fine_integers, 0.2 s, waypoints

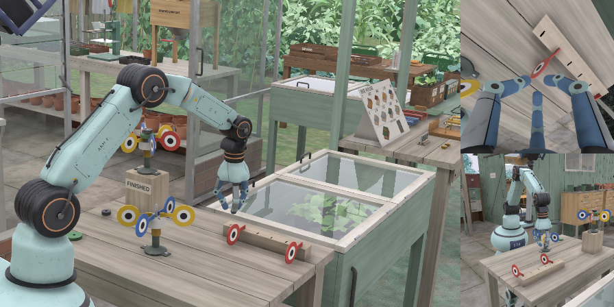R 557 -96 135, 4 2 -100, 33 -94 0, 25, tips 0 -20 147, 18 10 147, -17 10 147. Base. Camera -871 -1206 852, 75 59 -29, 63 -78 5
55731,-9591,13493,-30847,-5197,-725,2469,0,-2019,14672,1780,1027,14671,-1741,1043,14673,0,0,0

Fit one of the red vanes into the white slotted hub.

56601,-10228,10792,-31300,-1859,-932,2488,0,-2029,14671,1736,1066,14668,-1746,1057,14669,-8,5,0
